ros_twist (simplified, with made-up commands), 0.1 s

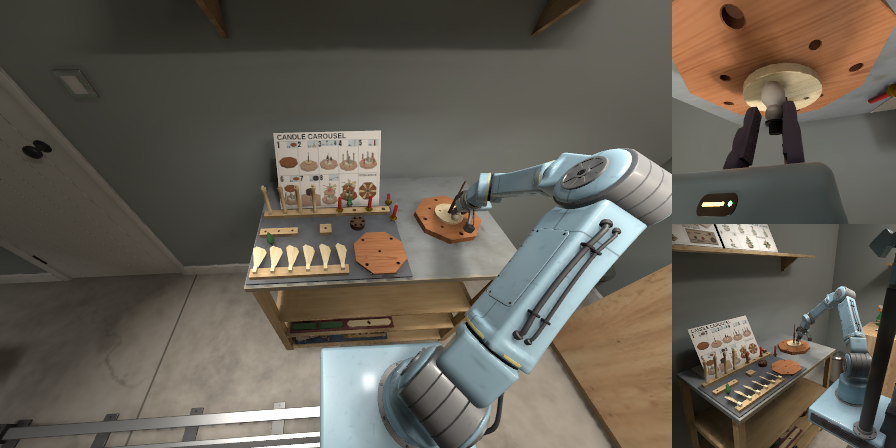R 598 -290 80, 42 0 -91, 0 100 0, 27. Base. Camera 20 181 661, 68 -3 -73, -5 -100 0

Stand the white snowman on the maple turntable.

twist: {linear: {x: 0.000, y: 0.012, z: 0.034}, angular: {x: 0.00, y: 0.00, z: 0.00}}
gripper: {position: 0.028}
cmd_vel: {linear: {x: 0.000, y: 0.000}, angular: {z: 0.00}}
